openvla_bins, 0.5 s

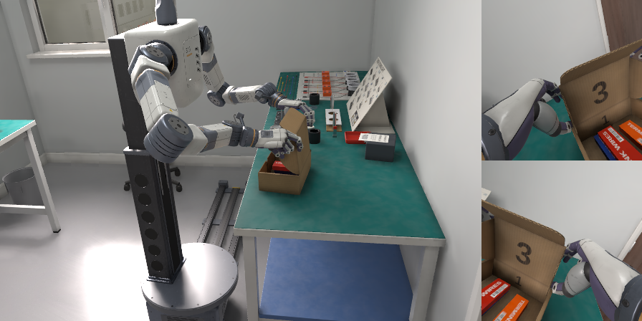R 167 -32 1389, 60 57 57, 80 -42 -42, 51, tips 14 14 125, 23 80 126, 6 80 125, -10 40 66, -22 39 60. L 238 -131 1578, 33 93 -14, -74 35 57, 51, tips 14 -14 125, 24 -80 126, 6 -79 126, -10 -41 66, -22 -39 60. Base. Camera 764, -6 -90 -44

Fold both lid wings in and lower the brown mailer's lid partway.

114 150 148 138 109 158 137 128 127 128 128 128 128 128 128 128 128 128 128 128 128 128 112 152 143 142 114 161 136 129 129 128 128 128 128 128 128 128 128 128 128 128 128 128 128 128 128
